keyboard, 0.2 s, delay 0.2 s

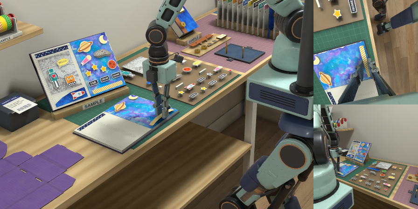R -21 877 1517, 1 100 0, 79 -1 -61, 15. Base. Camera 917, -2 49 87, 100 4 0

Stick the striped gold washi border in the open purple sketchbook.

> f1 z15
